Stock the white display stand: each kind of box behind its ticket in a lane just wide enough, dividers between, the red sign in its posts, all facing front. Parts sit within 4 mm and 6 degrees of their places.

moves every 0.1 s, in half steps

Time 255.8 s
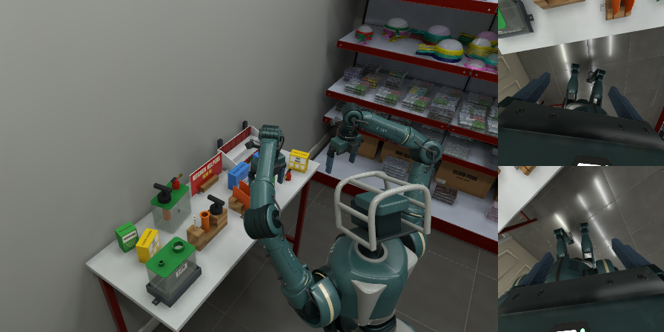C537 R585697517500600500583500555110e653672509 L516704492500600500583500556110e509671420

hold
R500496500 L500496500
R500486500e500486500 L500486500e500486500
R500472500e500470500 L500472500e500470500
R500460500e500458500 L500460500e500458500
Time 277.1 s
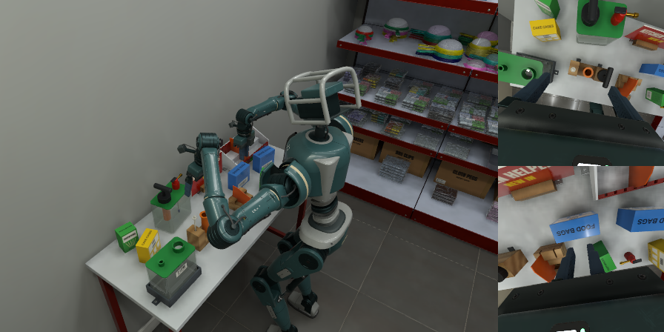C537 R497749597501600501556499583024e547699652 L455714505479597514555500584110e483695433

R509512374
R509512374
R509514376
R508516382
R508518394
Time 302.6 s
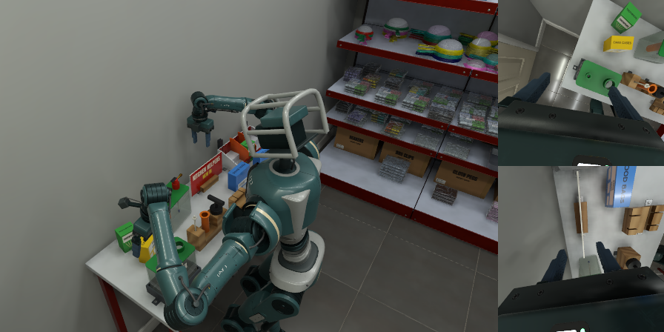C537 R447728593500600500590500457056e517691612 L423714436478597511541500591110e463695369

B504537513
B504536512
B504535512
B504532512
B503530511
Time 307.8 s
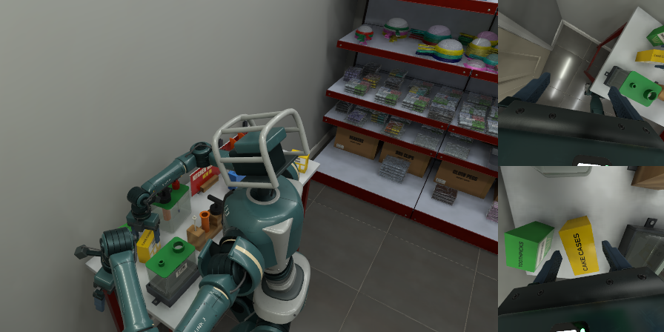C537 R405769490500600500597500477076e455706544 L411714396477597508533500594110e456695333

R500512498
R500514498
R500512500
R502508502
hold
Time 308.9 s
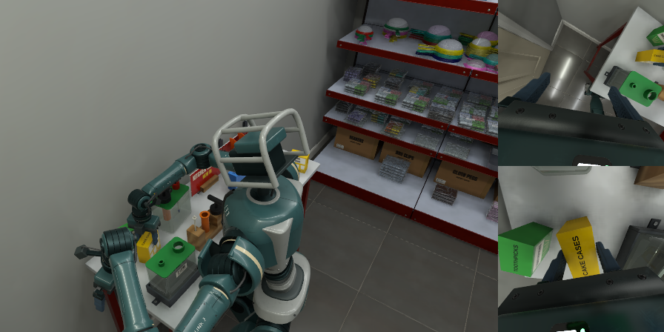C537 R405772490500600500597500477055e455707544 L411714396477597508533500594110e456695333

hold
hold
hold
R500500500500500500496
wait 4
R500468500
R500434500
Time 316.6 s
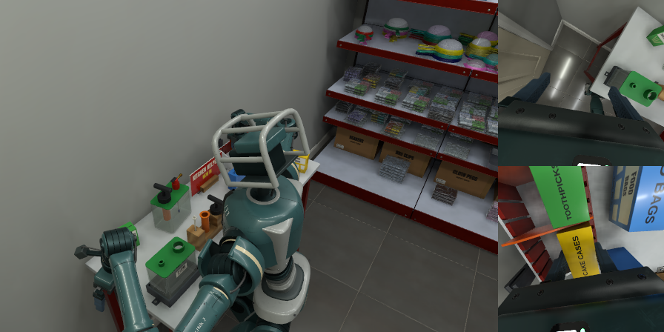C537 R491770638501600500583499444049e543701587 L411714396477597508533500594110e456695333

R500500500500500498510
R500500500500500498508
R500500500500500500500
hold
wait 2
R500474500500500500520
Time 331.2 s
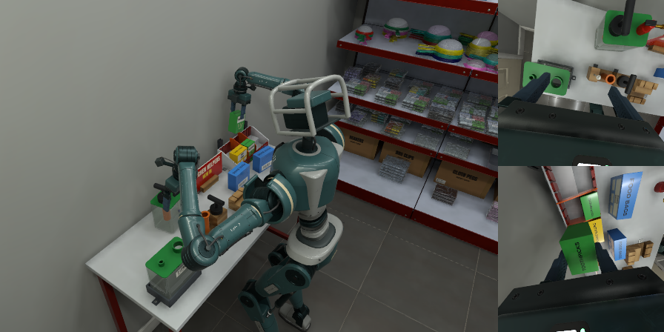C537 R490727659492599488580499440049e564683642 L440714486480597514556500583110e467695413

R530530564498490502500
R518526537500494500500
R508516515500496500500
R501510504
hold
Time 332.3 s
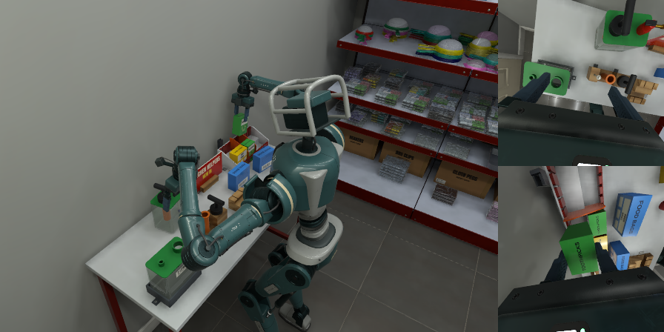C537 R493737667492599486583499444049e565688643 L440714486480597514556500583110e467695413

R500528502
R500520500
R500516500
R502516502
R503516505502500500500
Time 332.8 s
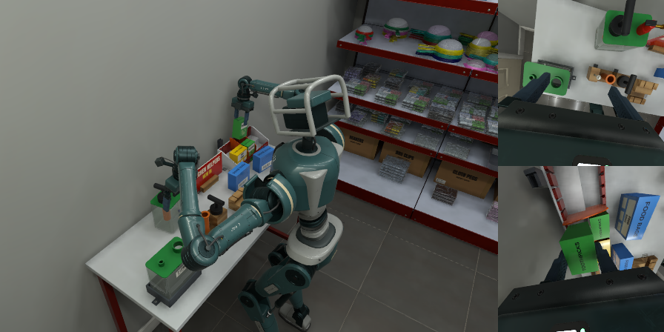C537 R493742667492599487582499443049e565690644 L440714486480597514556500583110e467695413

R500518500504500499500
R495522493509500493500
R492528488514500490500e484494497
R492534488516500488500
R493540491513500492500
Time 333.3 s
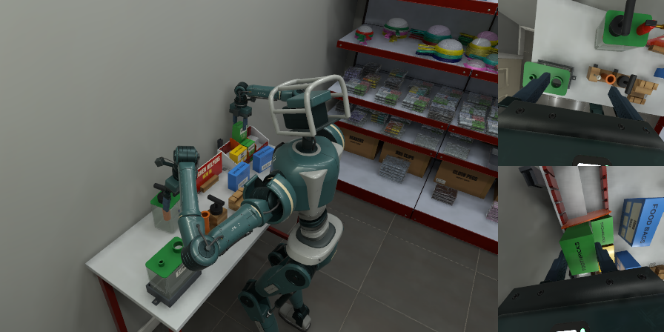C537 R492749665499600497582499443049e564690643 L440714485480597514556500583110e467695413

R495544495509500493500
R496544499505500497500
R498544500
R500540500
R500532500
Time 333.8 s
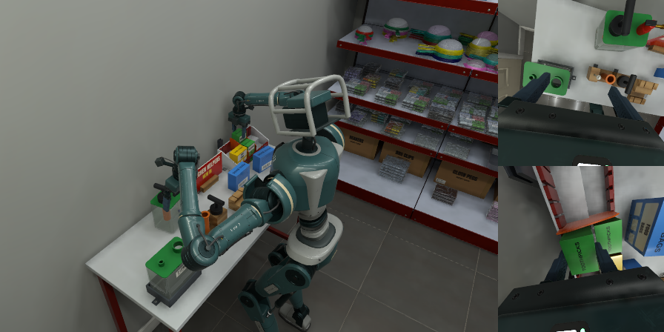C537 R491760665501600500582499443049e562694643 L440714486480597514556500583110e467695413

R500518502
hold
R500500500
hold
R500500500500500500510
R500500500500500500507
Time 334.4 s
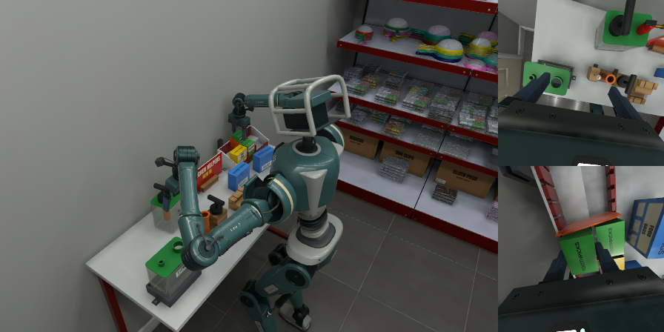C537 R491762665501600500582499443057e561695643 L440714486480597514556500583110e467695413

hold
hold
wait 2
R500476500500500500520
R502450498
R512432488500502500500
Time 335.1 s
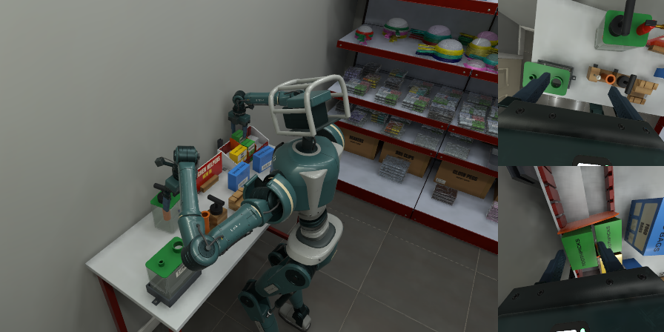C537 R491757665501600500582500443066e562694643 L440714486480597514556500583110e467695413

R529434472500504500500
R557456449500508500500
R583486427500512500500e598488508
R597512415500514500500
R595530415500514500500
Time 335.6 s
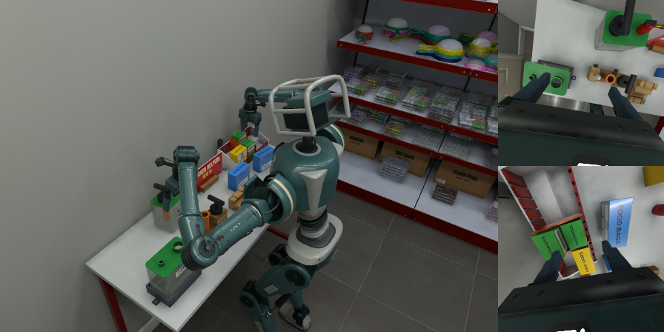C537 R507749650500600501578501437076e581690645 L440714486480597514556500583110e467695413

R584548425498514500500
R569560437498512500500
R545558459
R521546481
R505530495
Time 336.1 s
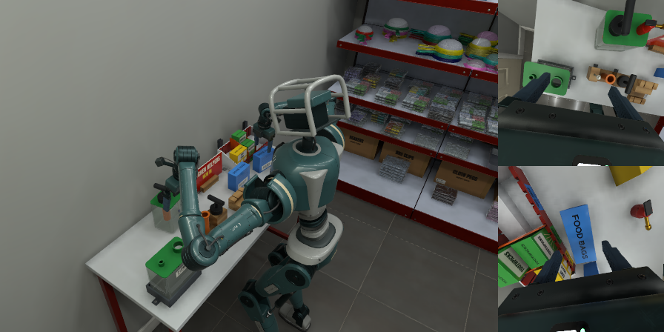C537 R522760637500600501573501431076e596696644 L440714485480597514556500583110e467695413

R500516498
R500506500
hold
hold
hold
R500502500
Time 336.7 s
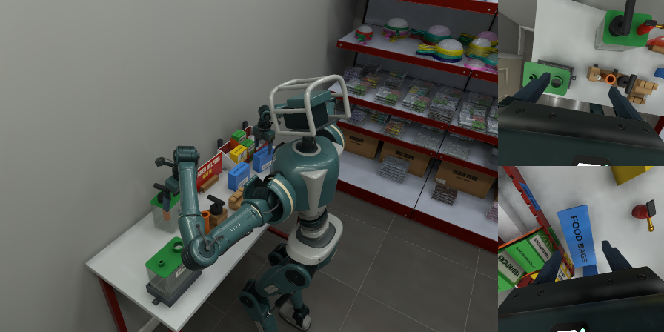C537 R522763637500600500573500431076e596696644 L440714486480597514556500583110e467695413

R500508500500502500500
R500512500
R500512500
R500512500
R500512500
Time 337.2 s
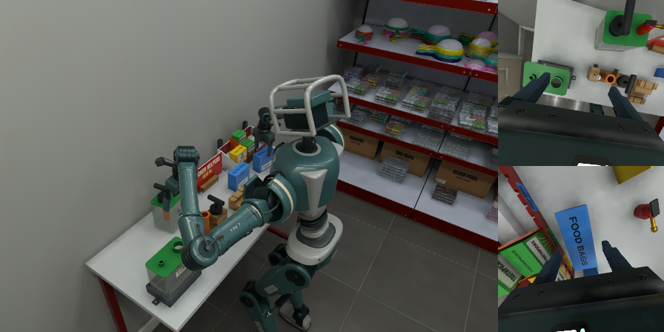C537 R522766636500600500572500431076e595697644 L440714486480597514556500583110e467695413

R500512500
R500512500
R500512500498500498500
R500512500
R500510500
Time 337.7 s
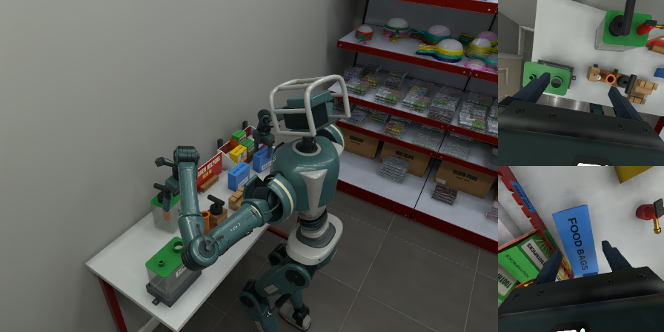C537 R522770636501600500572499431076e594698644 L440714486480597514556500583110e467695413

R500510500e500494500
R500512500
R500512500500502500500
R500510500
R500506500
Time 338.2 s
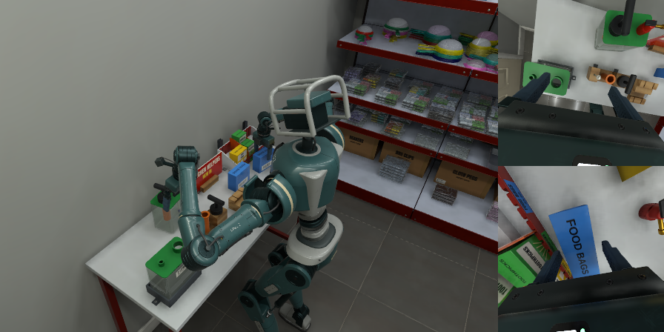C537 R522772636501600500571499430076e593697645 L440714486480597514556500583110e467695413

hold
hold
R500500500500500500470
hold
hold
hold
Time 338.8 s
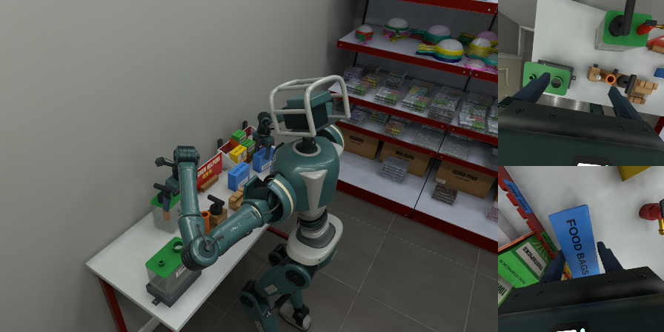C537 R522772636501600500571499430055e593698645 L440714486480597514556500583110e467695413

hold
hold
hold
R500500500500500500496
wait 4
R503478505500512500500
R506458511500530500500
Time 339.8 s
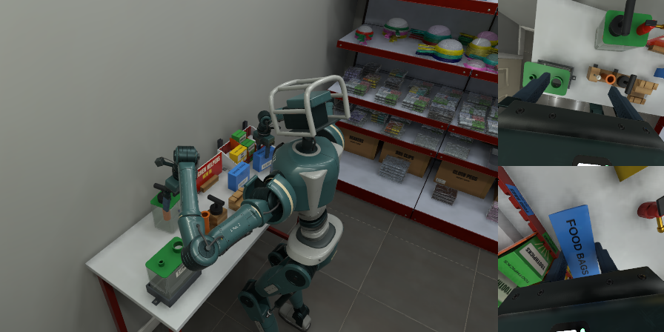C537 R523770637501600500567499426049e594697644 L440714486480597514556500583110e467695413

R509452518502550502500
R512456524504564503500
R516462527504574501500
R516466527502576500500
R516468527502576500500
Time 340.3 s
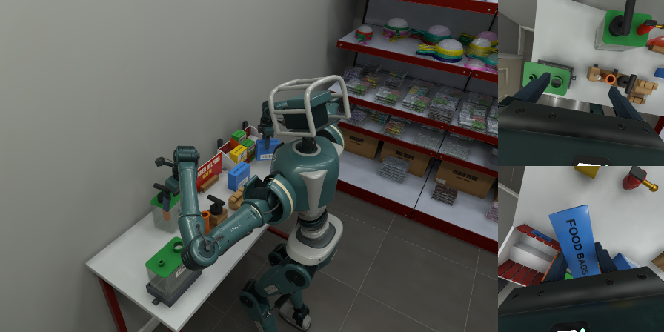C537 R526759643500600502512502401049e600696643 L440714486480597514556500583110e467695413

R516468527504574501500e511492496
R516468527504574499500e507490497
R516468527504576499500e507492497
R516468527504576499500e507494497
R516470527502574498500
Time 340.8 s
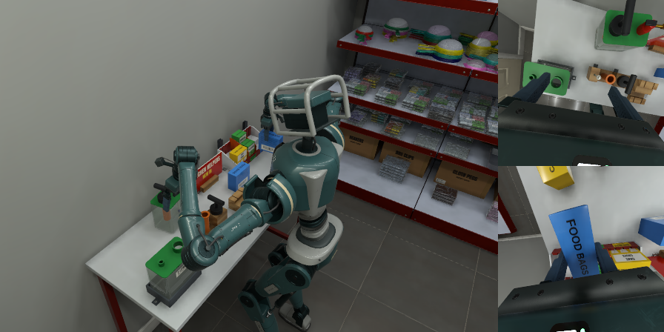C537 R530751651503600505447506416049e603695642 L440714486480597514556500583110e467695413

R516470527503574496500
R516468527503576496500
R516468525503576496500
R518468525501576496500
R516468525501574496500
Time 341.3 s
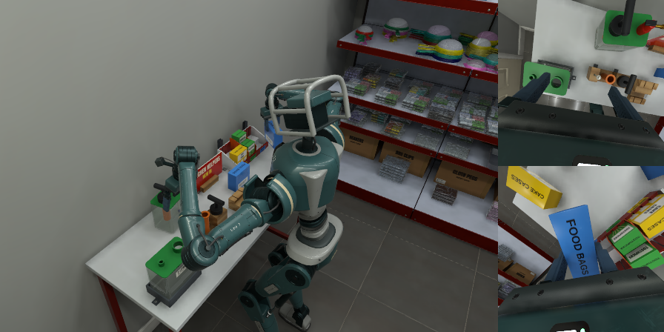C537 R534744657509600503408509462049e603694642 L440714486480597514556500583110e467695413

R514470525503574496500
R510470526503574496500e492484501
R503470533501576496500
R482472546498574498500
R460478560498570498500
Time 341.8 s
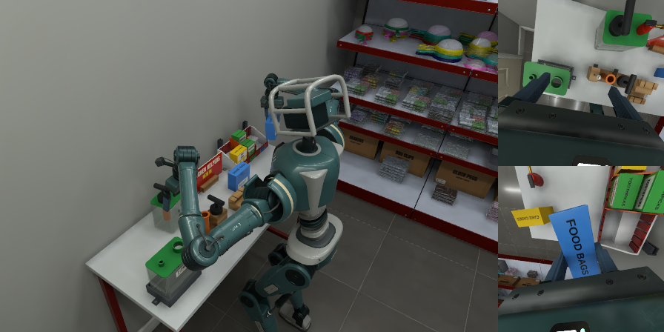C537 R534735667511599495407512535049e599690643 L440714485479597514556500583110e467695413

R432488570500554498500
R415496571500536498500
R426502557502518498500
R447506536502506500500
R475508516
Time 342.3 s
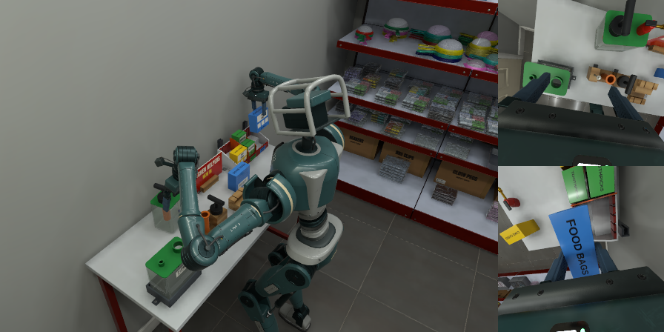C537 R517735681512599492418514556049e574686644 L440714486480597514556500583110e467695413

R493508505
R500506502
hold
hold
hold
R500518500
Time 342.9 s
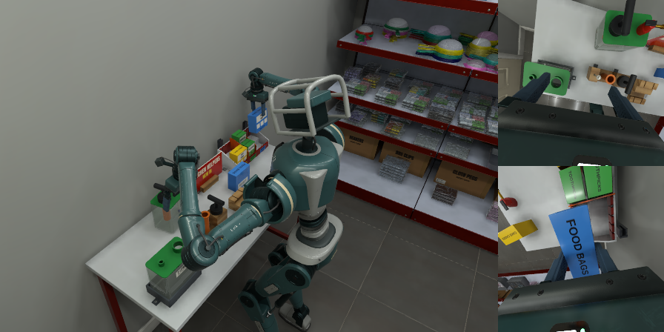C537 R517736681511599493418513556049e573687644 L440714486480597514556500583110e467695413

R502538500
R502542500498502498500
R500532500
R498526500500500500500
R498526498
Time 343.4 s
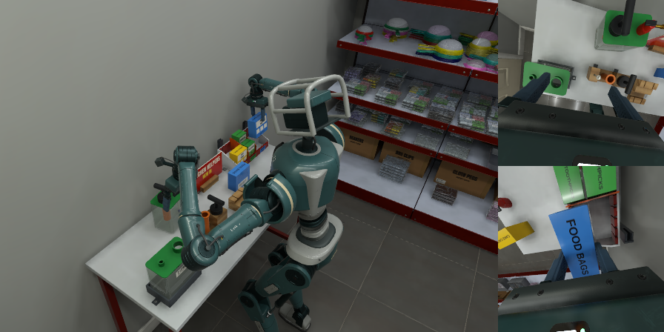C537 R517744681512599492419514556049e573690645 L440714486480597514556500583110e467695413

R499530496
R497534495
R498538498
R500540498
R502540500
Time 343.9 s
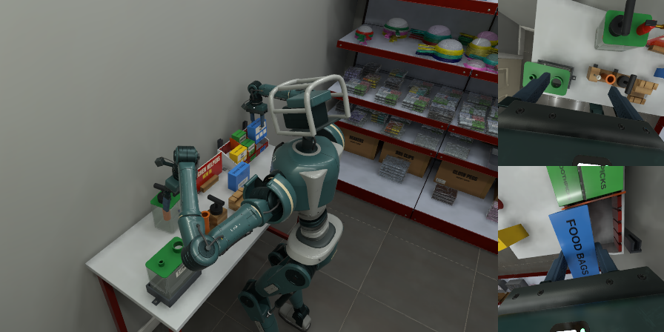C537 R517754681512599492418514556049e574694645 L440714486480597514556500583110e467695413

R502540502e496510501
R500532502e496502499
R498522502e496504499
R496514501
R495514503
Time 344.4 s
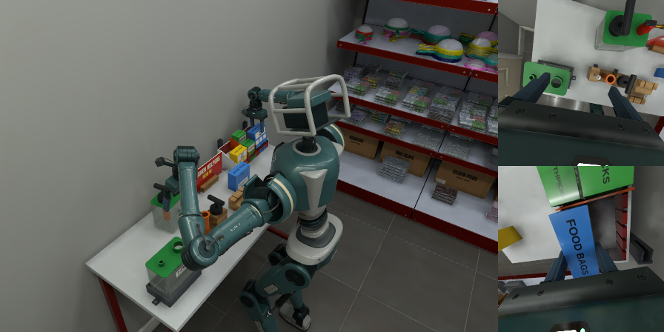C537 R517762681512599492418514556049e573696645 L440714486480597514556500583110e467695413

R500516502503500505500
R507520497507500509500
R509522493508500512500
R509524493508500512500
R507526495506500511500
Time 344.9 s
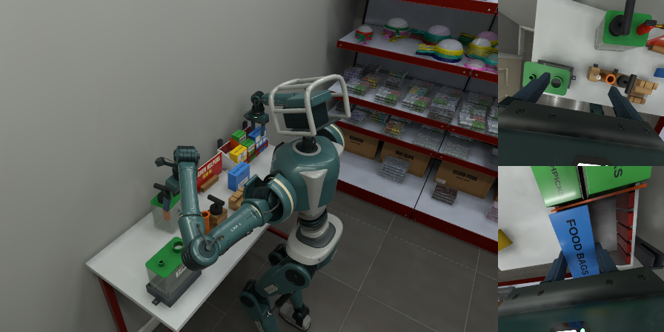C537 R518767680505600498417505556049e579697646 L440714486480597514556500583110e467695413

R505522495
R503512496501500504500
hold
hold
hold
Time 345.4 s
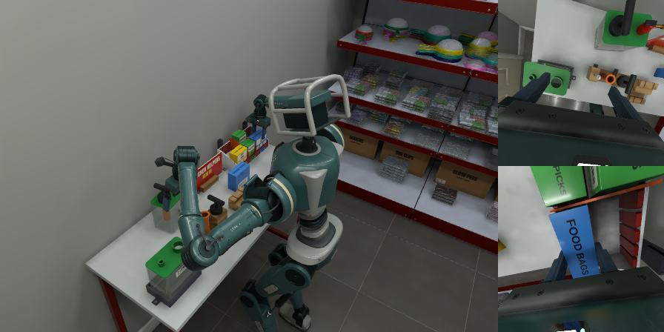C537 R519770680501600500417501556049e583699646 L440714486480597514556500583110e467695413

R500500500500500500510
R500500500500500500507
hold
hold
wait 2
R500476500500500498520
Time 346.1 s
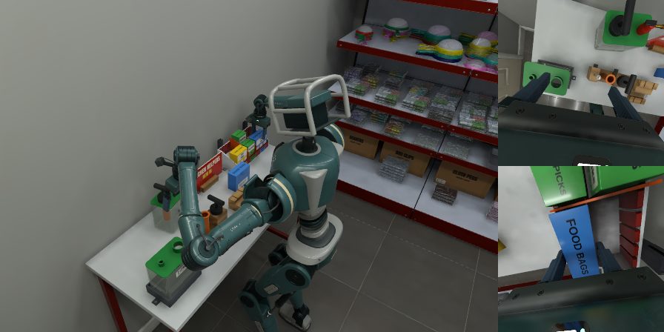C537 R519770680501600500417501556056e583699646 L440714486480597514556500583110e467695413

R502450498500498498500
R512432490500488500500
R528432478500474500500
R549450462500454500500
R566472446500436500500
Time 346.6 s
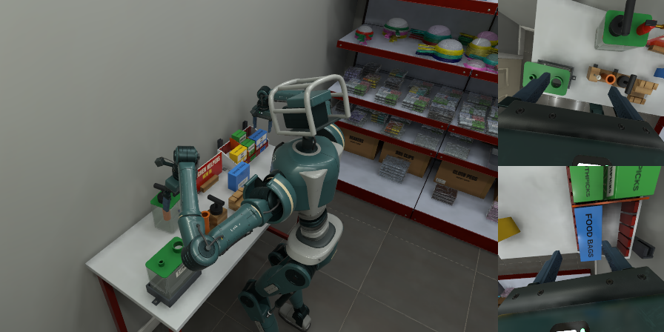C537 R524756675501600500408501540076e592695645 L440714486480597514556500583110e467695413

R573492437498428500500
R575502438498426500500
R575508438498426500500
R575510438500428500500
R573510437500428500500
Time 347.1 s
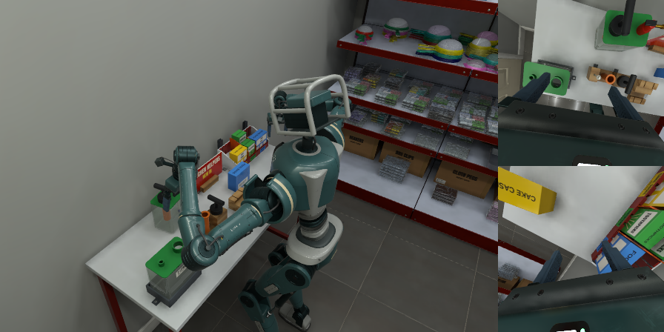C537 R544756659501600500403501475076e615700637 L440714486480597514556500583110e467695413

R573510437498428498500
R573512437498428498500e572530447
R573512439498428500500e573536441
R571514441498430500500
R566518446498436500500
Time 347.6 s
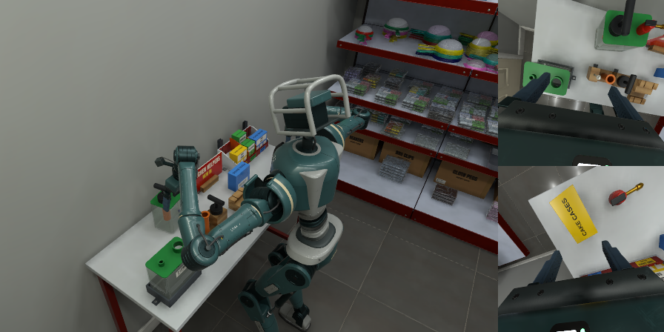C537 R563759642501600500438501422076e634707623 L440714486480597514556500583110e467695413

R547520459498452500500
R529520474500470500500
R514516488500486500500
R505512497
hold
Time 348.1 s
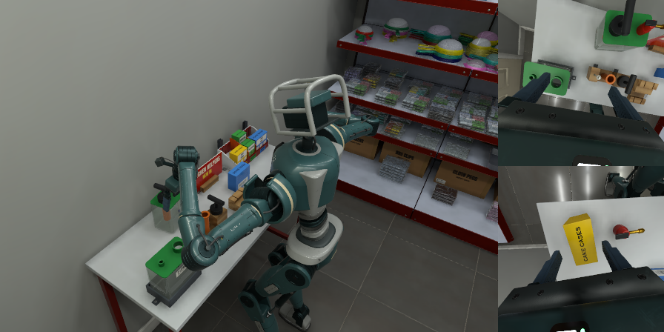C537 R570763636500600500460500408076e641710615 L440714485480597514556500583110e467695413

hold
hold
hold
R500504500
R500510498
R501512496
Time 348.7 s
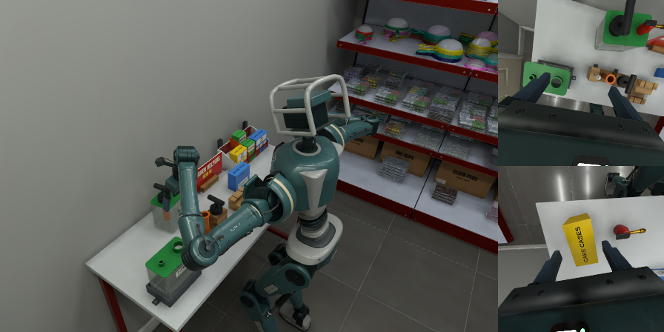C537 R570764636501600500459500409076e641709615 L440714486480597514556500583110e467695413

R501512496
R500512498
R502512498
R502512498
R500512498
